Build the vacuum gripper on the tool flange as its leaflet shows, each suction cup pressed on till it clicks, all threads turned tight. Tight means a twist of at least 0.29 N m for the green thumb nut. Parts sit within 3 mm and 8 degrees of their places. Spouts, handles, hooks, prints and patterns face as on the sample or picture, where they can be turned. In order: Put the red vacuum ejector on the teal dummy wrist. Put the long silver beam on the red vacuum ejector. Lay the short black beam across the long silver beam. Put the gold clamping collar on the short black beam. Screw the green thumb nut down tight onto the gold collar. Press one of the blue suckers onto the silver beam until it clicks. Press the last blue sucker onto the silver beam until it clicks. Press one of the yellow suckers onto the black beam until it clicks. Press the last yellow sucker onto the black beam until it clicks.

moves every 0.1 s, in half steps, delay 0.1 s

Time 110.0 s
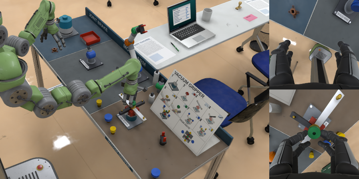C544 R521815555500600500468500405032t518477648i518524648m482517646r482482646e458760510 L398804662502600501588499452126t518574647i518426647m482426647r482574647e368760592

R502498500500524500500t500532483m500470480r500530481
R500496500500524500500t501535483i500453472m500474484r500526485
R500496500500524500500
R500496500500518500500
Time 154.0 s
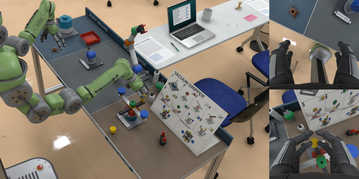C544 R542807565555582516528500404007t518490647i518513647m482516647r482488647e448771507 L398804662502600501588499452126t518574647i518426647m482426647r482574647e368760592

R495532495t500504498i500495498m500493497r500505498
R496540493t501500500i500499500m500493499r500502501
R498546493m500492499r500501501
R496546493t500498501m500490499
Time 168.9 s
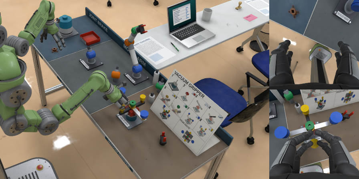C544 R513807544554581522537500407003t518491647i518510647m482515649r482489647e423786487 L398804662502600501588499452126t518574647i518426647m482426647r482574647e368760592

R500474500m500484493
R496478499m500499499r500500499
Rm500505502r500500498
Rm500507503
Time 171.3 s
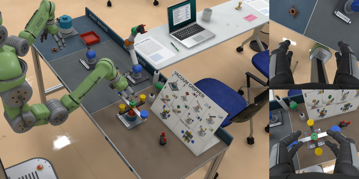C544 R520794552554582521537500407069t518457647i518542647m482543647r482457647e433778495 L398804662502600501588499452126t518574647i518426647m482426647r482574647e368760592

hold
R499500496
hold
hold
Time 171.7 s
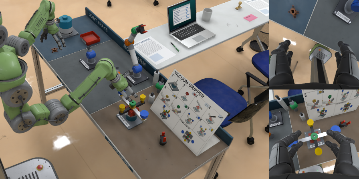C544 R520795552554582521537500407069t518457647i518542647m482543647r482457647e433778495 L398804662502600501588499452126t518574647i518426647m482426647r482574647e368760592

R499498498
done
